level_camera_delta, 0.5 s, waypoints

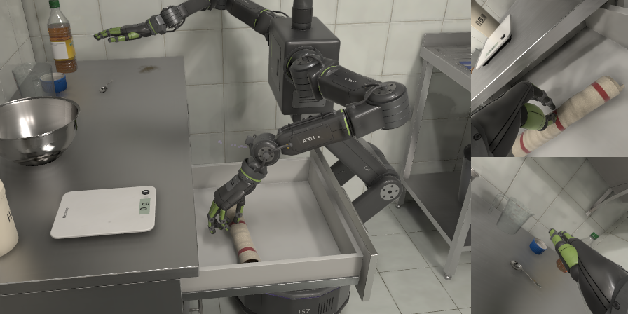R -411 540 1637, -46 88 -3, -88 -47 -9, 29, tips 56 104 74, 27 143 97, 4 153 102, -18 145 97, -40 123 85. L -12 755 956, 12 99 1, 97 -12 19, 16, tips 15 -39 124, 21 -59 125, 4 -80 125, -12 -103 121, -28 -67 109. Base. Camera 1572, 0 51 86, 100 1 0

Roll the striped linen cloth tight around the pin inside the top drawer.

R500500499500500500501t500500500i500500500m500500500r500501500l500500500 L495501498500500500501t500500500i500500500m500500500r500500500l500500500 B500500500
